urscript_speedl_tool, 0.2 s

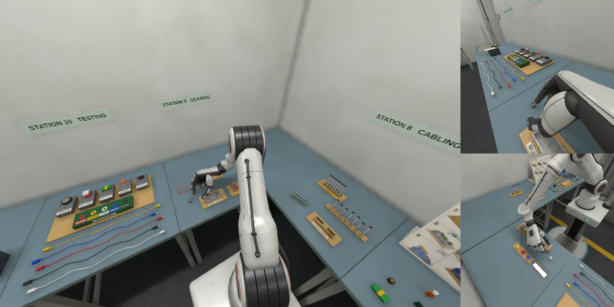R -185 766 541, -31 76 -57, -89 -2 45, 25, tips 21 34 176, 22 99 178, 9 61 106, -14 57 93, -31 56 84. Camera 837, 0 64 76, 100 0 0

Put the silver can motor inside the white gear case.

speedl(in_tool([0.027, 0.039, 0.027, -0.47, -0.08, 0.56]), a=5)
rq_move(208)
set_thumb([0.000, 0.000, 0.000])
set_index([0.000, 0.000, 0.000])
set_middle([0.000, 0.000, 0.000])
set_ring([0.000, 0.000, 0.000])
set_little([0.000, 0.000, 0.000])
